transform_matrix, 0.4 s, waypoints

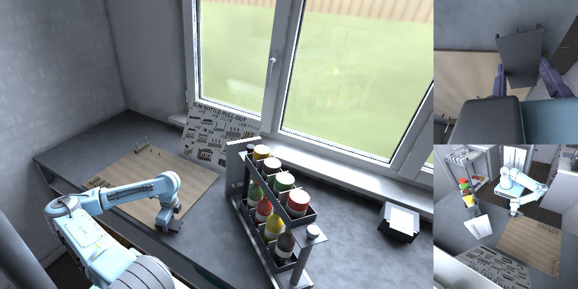R 388 233 33, 0 0 -100, -97 -26 0, 48. Base. Camera -80 -275 886, 69 43 -58, 54 -84 1
matrix: 0.261 -0.965 0.000 0.388 -0.965 -0.261 0.002 0.233 -0.002 0.000 -1.000 0.033; gripper: 0.048
base: 0.000 0.000 0.000

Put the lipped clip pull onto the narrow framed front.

matrix: -0.115 -0.993 0.026 0.400 -0.993 0.115 0.001 0.221 -0.004 -0.026 -1.000 0.072; gripper: 0.039
